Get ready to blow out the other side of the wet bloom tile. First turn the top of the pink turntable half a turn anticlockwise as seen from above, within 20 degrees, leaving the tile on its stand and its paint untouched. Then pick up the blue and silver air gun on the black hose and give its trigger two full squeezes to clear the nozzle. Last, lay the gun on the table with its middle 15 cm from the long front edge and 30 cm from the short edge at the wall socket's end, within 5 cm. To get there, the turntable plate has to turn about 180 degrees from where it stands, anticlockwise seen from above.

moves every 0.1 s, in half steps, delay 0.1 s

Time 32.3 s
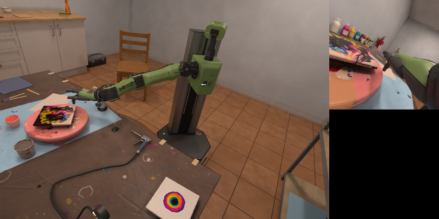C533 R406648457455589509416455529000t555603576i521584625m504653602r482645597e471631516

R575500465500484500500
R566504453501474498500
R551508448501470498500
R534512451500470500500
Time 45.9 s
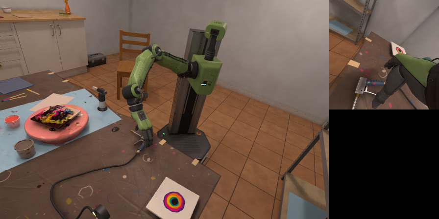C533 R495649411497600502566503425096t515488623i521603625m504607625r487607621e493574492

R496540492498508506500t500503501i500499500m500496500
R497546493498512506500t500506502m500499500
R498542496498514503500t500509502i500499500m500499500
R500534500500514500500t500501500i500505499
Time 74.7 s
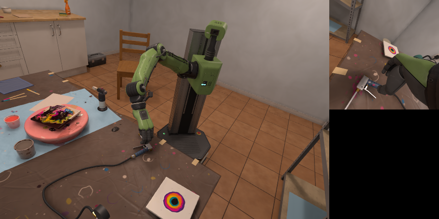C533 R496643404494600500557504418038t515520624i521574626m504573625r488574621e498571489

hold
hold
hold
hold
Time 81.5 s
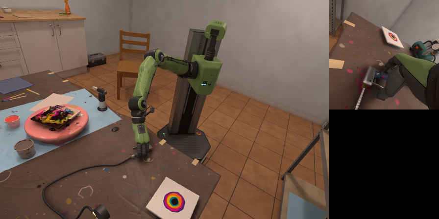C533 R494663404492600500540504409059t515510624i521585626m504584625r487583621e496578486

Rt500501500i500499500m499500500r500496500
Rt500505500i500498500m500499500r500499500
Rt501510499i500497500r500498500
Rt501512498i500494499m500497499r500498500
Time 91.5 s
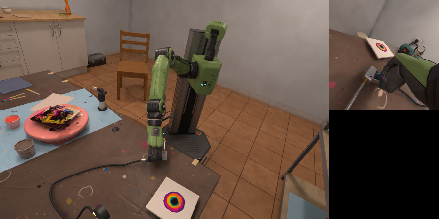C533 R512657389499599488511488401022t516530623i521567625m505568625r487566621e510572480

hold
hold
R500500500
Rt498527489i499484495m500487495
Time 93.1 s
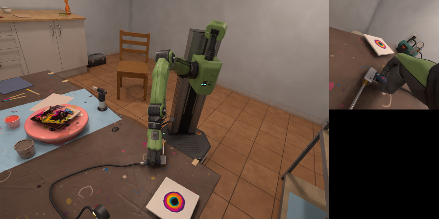C533 R511662389499599485504485401029t513524625i521567625m504569625r488568621e510574478

Rt501516496m500493498
Rt502516496i500495499
hold
hold
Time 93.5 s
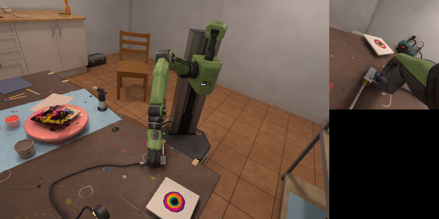C533 R511662389499599485504485401029t514524625i521568625m504569625r488568621e510574478

hold
Rt502514497i500495499m500494498
R499504502t501506499i500498499m500497499r500499500
R499502502t500499500i500501500m500501500r500501500
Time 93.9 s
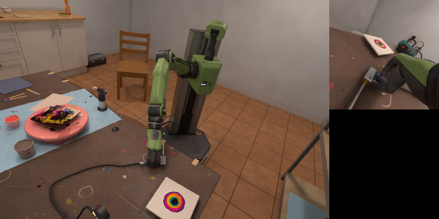C533 R511662389499599485504485401030t514524625i521568626m504569625r488568621e510574478

Rt499499500i500501500m500502500r500502500
Rt499501499i500502500m500502500r500503500
R502500501t499500499i500503500m500503500r500504500
Rt500494499i500510500m500510500r500511500
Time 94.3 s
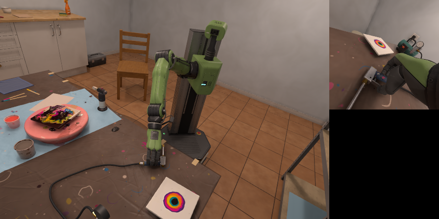C533 R511662389499599486504486401039t514519625i521571626m504573626r488571621e510574479

R500498500500500500500t500484499i500519499m500519499r500521500
R500488500498498499500t501477500i500523500m500522500r500523500
R499474502i500518500m500517500r500518500
R498460503498496496500
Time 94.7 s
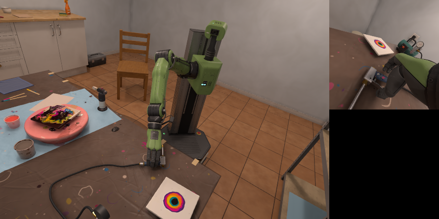C533 R511660389500599485505485401078t514500625i521593626m504593626r488593622e509573480

R497450505496496495500
R499448512487494498500
R505448521475494505500
R509448526470496508500
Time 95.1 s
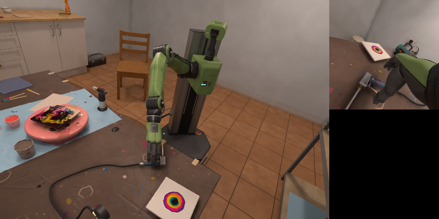C533 R511649391502597478508478403089t515494624i521599626m504599626r488599622e503567487

R511450530469498510500t500501500
R512456532470500511500
R511460534472502512500
R509462533475502512500
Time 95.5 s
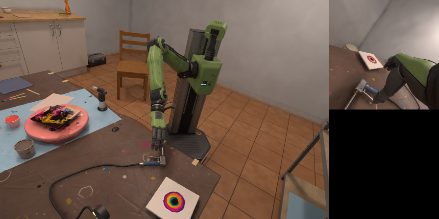C533 R513639397495589455512456411088t515495624i521599626m504599626r488599622e495564498

R507468532479504510500
R506476526484504509500
R505484518489502505500
R503492509496502502500
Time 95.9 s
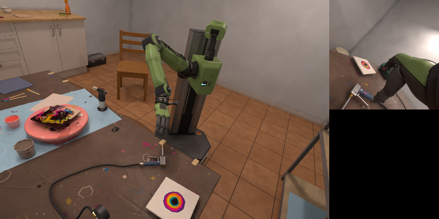C533 R514632402487581443513444418088t515495624i521599626m504599626r488599622e489564504

hold
R500500500500500500500
hold
hold
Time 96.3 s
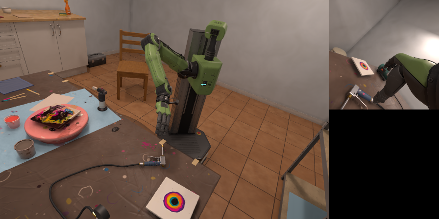C533 R514631403487580442513443419088t515495624i521599626m504599626r488599622e489564504

hold
hold
hold
hold
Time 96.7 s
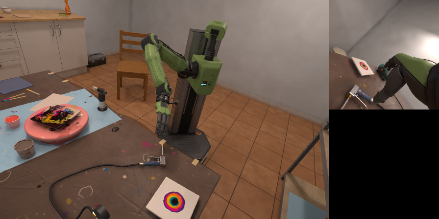C533 R514631403487580442513443419088t515495624i521599626m504599626r488599622e489564504

hold
hold
hold
hold
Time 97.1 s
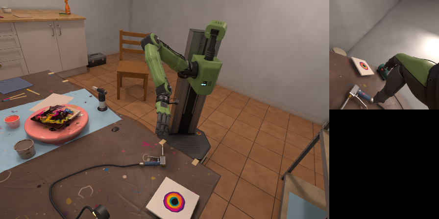C533 R514631403487580442513443419088t515495624i521599626m504599626r488599622e489564504

hold
hold
hold
hold
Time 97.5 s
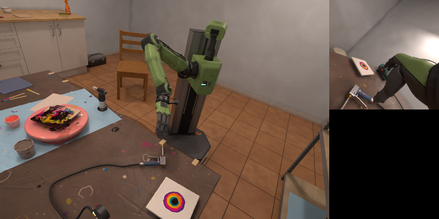C533 R514631403487580442513443419088t515495624i521599626m504599626r488599622e489564504

hold
hold
hold
hold
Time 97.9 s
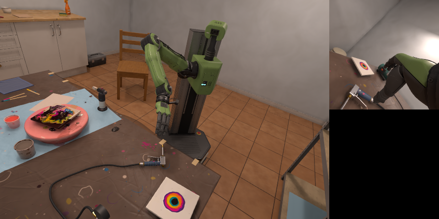C533 R514631403487580442513443419088t515495624i521599626m504599626r488599622e489564504

done
